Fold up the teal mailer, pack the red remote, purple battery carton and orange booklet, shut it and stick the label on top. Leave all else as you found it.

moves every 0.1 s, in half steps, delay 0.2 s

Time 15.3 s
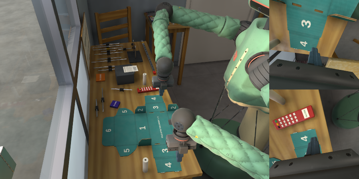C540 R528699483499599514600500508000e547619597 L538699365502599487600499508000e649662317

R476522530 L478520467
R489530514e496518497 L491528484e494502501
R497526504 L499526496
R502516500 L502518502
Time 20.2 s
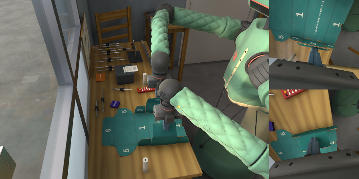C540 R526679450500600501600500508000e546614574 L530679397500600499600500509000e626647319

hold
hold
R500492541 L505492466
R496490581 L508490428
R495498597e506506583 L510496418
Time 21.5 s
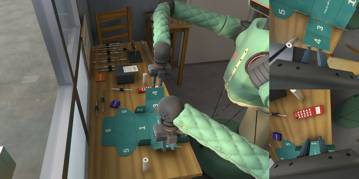C540 R531679471484599505591513539028e550608594 L526680374509600496594493533028e630650318

R558506465510432531500 L447504542492428480500
R556512464516432532500e503468444 L451510543488428477500e409446537
R548518465524438533500 L458514539486430477500e413452536
R542526465528444534500 L466516538480434478500e417460539
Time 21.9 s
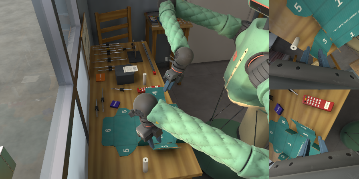C540 R542681465463593500559524577028e551601586 L515681382525597499566484573028e610638324

R537530467532446535500 L474522538476438475500e418466541
R530526471528454532500 L481522535478446477500
R525524474525460529500 L486520532480450480500
R522520480520468522500 L488516528483460482500
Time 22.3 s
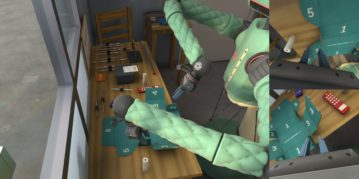C540 R551688456439579498512511599028e554592567 L507687391544590501516491598028e595630332

R517512485515476517500 L491510523488470487500
R512506492508486510500 L497504514493482493500
hold
hold
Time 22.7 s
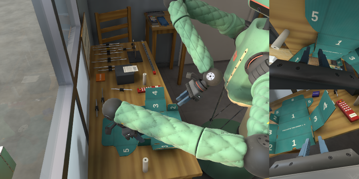C540 R554692452429571495492500600028e556588557 L505690395553585504493500600028e588629336

hold
hold
hold
hold
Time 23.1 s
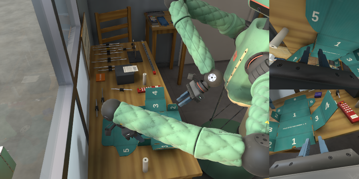C540 R554692452429570494492500600028e556588557 L505690395553585504492500600028e588629336

L504494501
hold
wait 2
R490514500 L504518503
R480530500 L504538503e486506507
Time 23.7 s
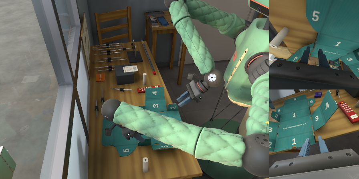C540 R554692452429570494492500600028e556588557 L505690395553585505492500600028e588629336

R476536499 L504546503e486506507
R478532498 L504540503
R484522499 L505530503
R492510500 L504514503
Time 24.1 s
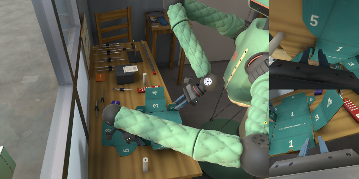C540 R549700452429571495492500600028e554593556 L505700396553585504492500600028e587631336

hold
R500498502500500500472 L502498500500500502472
hold
hold
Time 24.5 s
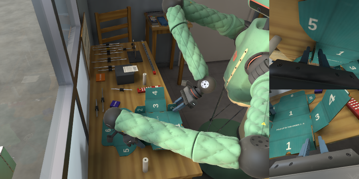C540 R548701452429571495492500600028e554594555 L506702396553585504492500600028e587631336

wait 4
L502496502
hold
R502494502499500494500
R500492502499498484500
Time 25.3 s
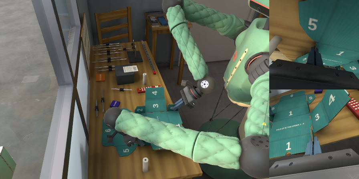C540 R547701452429571495492500600002e554594555 L505702396553585504492500600002e587631336

R498490502502500472500
R496488501503500462500
R490486500504500448500
R486486499504500438500
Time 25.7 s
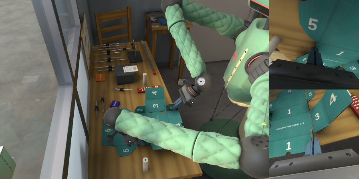C540 R547700452441581495492500600003e552597564 L505702396552585504492500600002e587631336

R482488498506500428500
R478490498505502424500
R476492497505502425500
R476496497504502427500
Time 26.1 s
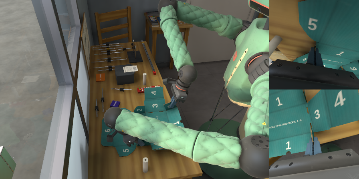C540 R543697451486599500491499600003e547611574 L505702395552585504491501600002e587631336

R478500496506502430500
R480502496505502436500
R482506497503502442500
R486508497504502450500
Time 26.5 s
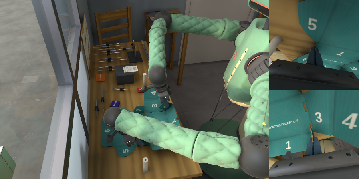C540 R538696451541591504491500600003e542633571 L505702395552585504491501600002e587631336

R490508498503502462500
R494508499503502476517
R500508500500502488500
R502506498
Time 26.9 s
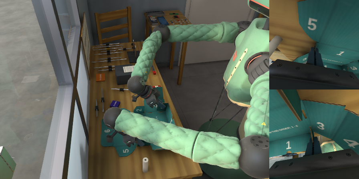C540 R535697451571570506491500600003e542647565 L505702395552585504491501600002e587631336

hold
hold
hold
hold
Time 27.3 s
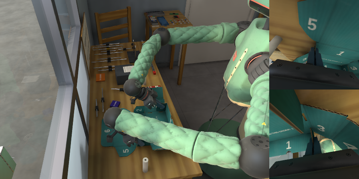C540 R534697451573568506492500600014e542648565 L505702395552585504491500600002e588631336

hold
R504490503501500506500
R512464502499500526500e501452506 L504494501499500506500
R518438504497502548534e504404523 L506492501500500512500
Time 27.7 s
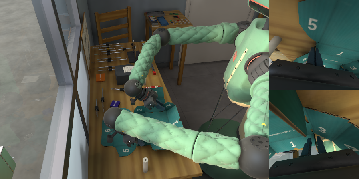C540 R535698450573569506492500600020e542647565 L505702396553585504492500600002e588631336

R518434502499516555500 L508488502498500522500
R516444499504532552500 L508486502496500530500
R510464500506552540500 L510484502496500540500
R504484499509568528500 L509484504497502546500
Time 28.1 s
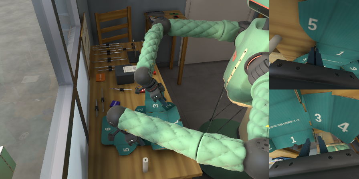C540 R538685450542591500504498600054e544624574 L507701395539592503491501600002e594633332

R502490498507574524500e518430514 L512486502496502550500
R502492498507574524500e522422502 L516486501496500552500
R504490501508576522500e526418493 L518486502497500556500
R506492501508576522500 L520488504497500556500
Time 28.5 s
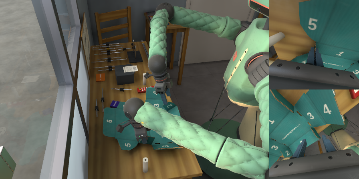C540 R538683450522597490549497587054e548606579 L508698396510600500492500600003e610639324

R504492503507576524500 L518490503495500554500
R501494504507574524500 L518492503496500550500
R499494506508570522500 L516494503495500544500
R501498506507560518500e536436442 L514496503497500536500
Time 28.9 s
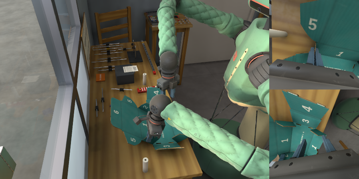C540 R539682450496600491591507540054e557585574 L513696396466594497491500600003e629650319

R503514507504540511500 L510498502499502524500
R507526504503522507500 L508498502499502516500e525524499
R505520503502510502500 L504498503498500510500e510516500
Le502504500
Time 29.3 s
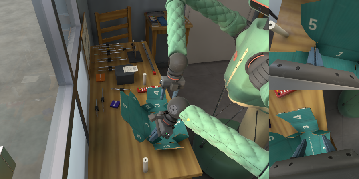C540 R539684451485599498598515511054e563575565 L515695396450586496492500600002e638656317

hold
hold
hold
hold
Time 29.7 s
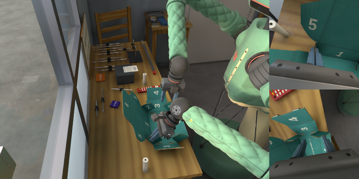C540 R539686451485599499598515508054e563575564 L515695396447585496492500600002e639656317

R514512503 L509496504
R523524507 L515496507
R513518505
R493504503 L505498503
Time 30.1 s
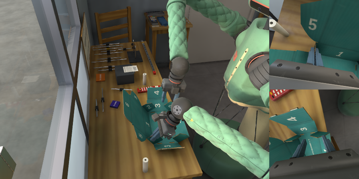C540 R542689451485599499598515508054e563576564 L516695397447585496492500600002e640657317

R476500499 L505498503499502504500
R465500499 L505498503498502508500
R462502498 L507498504499502516500
R458506498 L511498504499502526500
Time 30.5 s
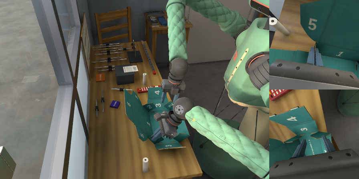C540 R538688451486599499599514508054e561577564 L517695397445583495492500600002e641658317

R460510498 L516500503498502532500
R465514499 L516500503498500532500
R471514500 L516502503498500530500e551534502
R480514500 L514504503497502526500
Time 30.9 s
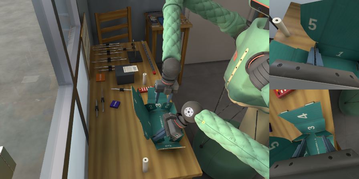C540 R529689450486599499599514508053e559581564 L519695397425566494492500600003e652664317

R489514502501500496500 L510504502498502520500
R498514502500500488500e483534493 L507504504499500514500e520500502
R500516502499500484500 Le504494499
R500518502502500482500
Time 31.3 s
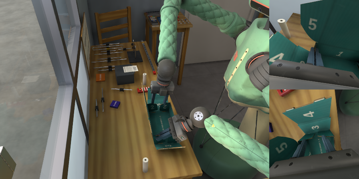C540 R527690450491600500599509508053e557585565 L521695397416554493492500600002e660668317

R500520502502500488500
R500522500
L504502501
hold
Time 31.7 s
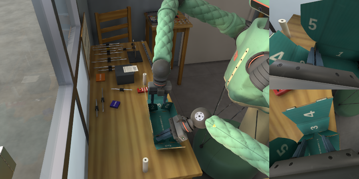C540 R527690450499600500600501508053e555589565 L521695397416554493492500600002e660668317

hold
R502506502
R506492501498500498500
R526482505498498508500
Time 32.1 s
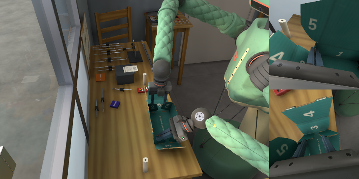C540 R527690450499600501600501508053e555589565 L521695397416554493492500600002e661668317

R545476511498496520500
R547482509498498522500
R536492505497500516500
R518498503
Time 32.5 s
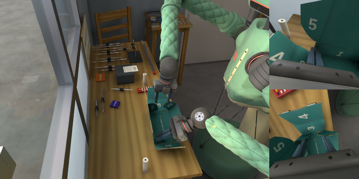C540 R534687451488599499599513509054e560579566 L521695397416554494492500600002e661668317

R505498503500500502500
hold
hold
R526498505500500500506e504496491 L496502501500500488500
